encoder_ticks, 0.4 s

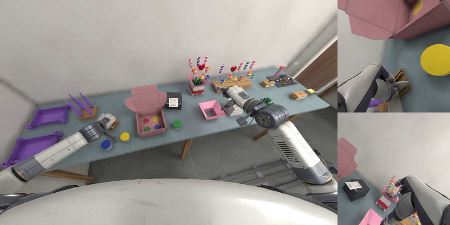R joints -6 49 3 126 52 -35 1, 521 -260 246, 55 26 -80, 72 35 61, 72, tips 15 -12 123, 16 105 124, 6 44 74, -10 40 66, -21 39 60. L joints 1 62 -32 116 5 -53 28, 475 373 48, 21 45 -87, -93 36 -4, 0, tips 15 -37 125, 17 -49 125, 6 -44 68, -10 -40 61, -21 -40 55. Torso joints 766. Base. Head 0 54. Camera 123 0 668, 59 0 -81, 0 -100 0
1976,2609,2081,3485,2640,1653,2062,72,15,-12,123,16,105,124,6,44,74,-10,40,66,-21,39,60,2057,2750,1684,3372,2104,1446,2365,0,15,-37,125,17,-49,125,6,-44,68,-10,-40,61,-21,-40,55,766,0,0,2048,2049,2663

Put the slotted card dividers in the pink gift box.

1976,2610,2081,3485,2641,1654,2061,72,15,-12,123,16,106,124,7,43,75,-11,40,67,-21,38,60,2102,2743,1675,3478,2141,1337,2327,0,16,-50,120,18,-42,121,6,-44,64,-10,-41,58,-21,-40,53,766,0,0,2048,2051,2663
